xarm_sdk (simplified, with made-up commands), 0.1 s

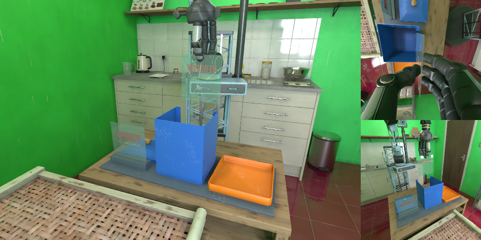R 701 -40 437, -10 3 -99, -95 30 10, 0, tips 0 -10 175, 30 10 178, 0 9 178, -30 10 178. Camera 1532 -20 470, -94 -11 -33, -12 99 0
arm.set_servo_cartesian([701.0, -40.1, 436.9, 174.2, 0.3, -107.4])
arm.set_gripper_position(0)
arm.move_thumb(0.0, -10.4, 174.8)
arm.move_index(30.3, 9.6, 177.6)
arm.move_middle(0.0, 9.5, 178.2)
arm.move_ring(-30.3, 9.7, 177.7)

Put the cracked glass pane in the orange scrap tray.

arm.set_servo_cartesian([722.8, 4.8, 443.7, 178.8, 0.2, -107.4])
arm.move_thumb(0.0, 13.8, 161.4)
arm.move_index(30.3, -5.2, 170.9)
arm.move_middle(0.0, -6.4, 171.1)
arm.move_ring(-30.3, -5.1, 170.9)
